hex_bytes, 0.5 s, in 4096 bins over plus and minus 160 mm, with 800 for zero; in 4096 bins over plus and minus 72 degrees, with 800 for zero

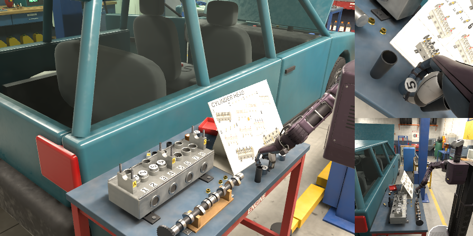R 354 731 1157, 0 100 0, -77 0 64, 23, tips 13 22 104, 20 58 105, 5 57 105, -8 34 53, -17 33 48. Base. Camera 1559, 1 41 91, 100 -2 0

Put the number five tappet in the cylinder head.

A059734387FE80181EE618008008008008008008008008008027FE7DD7F58017DC800800800
